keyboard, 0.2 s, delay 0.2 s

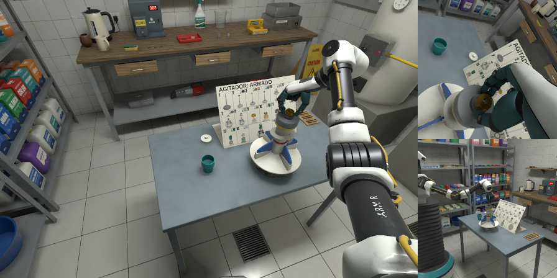R 297 428 591, 0 100 0, -86 0 51, 32, tips 15 23 124, 23 70 126, 6 71 125, -10 40 66, -21 39 59. Base. Head -18 42. Camera 733, 1 70 72, 100 -1 0

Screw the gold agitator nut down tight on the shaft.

> d1 e6 x24 thumb 0 7 0 index 0 -4 0 middle 0 -5 0
